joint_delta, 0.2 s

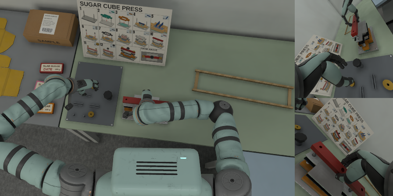R joints 68 18 -67 113 152 143 -141, 401 42 146, 0 0 -100, 100 -7 0, 21, tips 12 21 104, 19 54 105, 5 54 105. L joints 47 88 -54 114 111 -46 -12, 438 287 144, 0 0 -100, -58 82 0, 36, tips 13 -15 104, 20 -64 105, 5 -64 105. Torso joints 263. Base. Camera 83 21 1234, 29 1 -96, 4 -100 0

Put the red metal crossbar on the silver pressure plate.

R500499501498500499500485t500519494i499490497m499490496 L500500500500500500500501t500501500i500500500m500500500 B500500500
